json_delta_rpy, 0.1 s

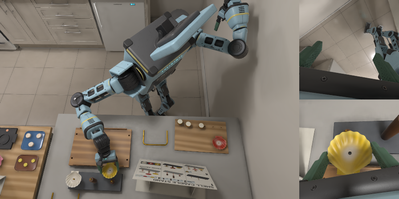R 278 -646 109, 49 -32 -81, -54 -84 0, 89. L 130 477 374, -1 0 -100, 0 -100 0, 110. Base. Camera 591 -582 1378, -34 30 -89, 69 73 -2

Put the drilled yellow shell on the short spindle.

{"right": {"position": {"x": 12.8, "y": -8.2, "z": -0.2}, "grip": 0.78}}
